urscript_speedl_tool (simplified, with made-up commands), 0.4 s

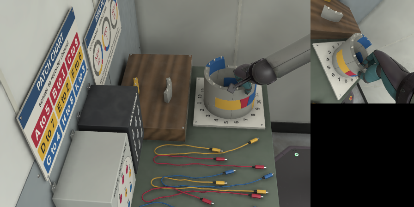R 244 983 1023, 17 97 17, -40 -9 91, 5, tips 14 33 124, 16 60 125, 7 45 63, -10 43 56, -22 42 51. Base. Camera 1064, -5 71 70, 100 7 0

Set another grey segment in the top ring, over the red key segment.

speedl(in_tool([-0.013, 0.008, -0.070, 0.00, 0.00, -0.02]), a=5)
rq_move(216)
set_thumb([0.001, -0.018, 0.000])
set_index([0.000, 0.016, 0.000])
set_middle([0.000, -0.001, 0.017])
set_ring([0.000, -0.003, 0.010])
set_little([-0.001, -0.002, 0.008])
set_base([0.000, 0.000, 0.000])
